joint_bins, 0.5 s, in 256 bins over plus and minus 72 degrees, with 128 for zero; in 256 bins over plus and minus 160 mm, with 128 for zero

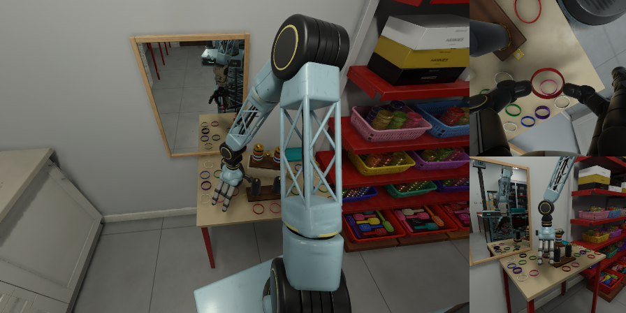R joints 22 38 23 125 -35 24 -97, 577 -19 128, -1 1 -100, -58 81 1, 48, tips 0 -37 161, 30 110 168, 0 34 163, -30 110 168. Torso joints 542. Base. Camera 16 175 956, 66 -24 -71, -34 -94 0

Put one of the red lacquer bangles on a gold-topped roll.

154 124 137 121 134 141 102 55 128 130 127 128 124 130 128 124 126 128 125 130 128 128 128 128
